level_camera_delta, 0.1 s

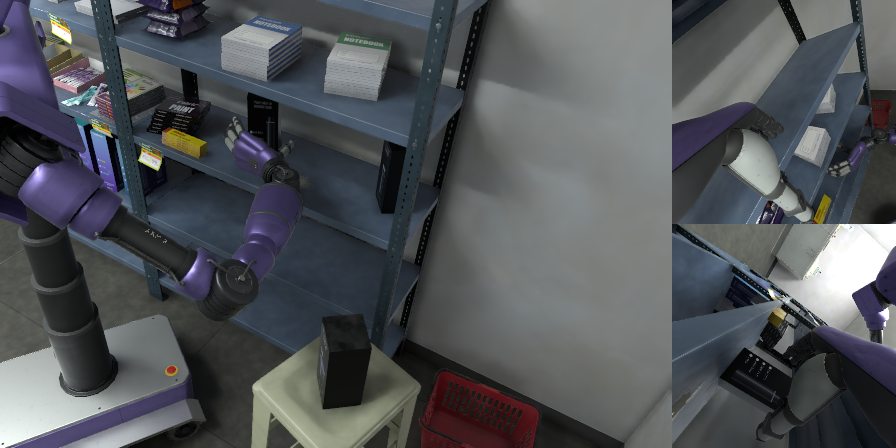R -171 1008 1650, 17 4 99, -99 0 17, 160, tips 26 -11 218, 37 175 220, 7 175 220, -21 176 213, -49 176 183. L -376 367 1597, 0 100 0, -88 0 -48, 168, tips 26 19 216, 37 -182 218, 7 -183 219, -22 -184 213, -49 -181 180. Camera 1141, 5 64 77, 100 -8 0

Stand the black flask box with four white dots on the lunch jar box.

R499499508500500500501t500500500m500500500r500500500l500500500 L500500501
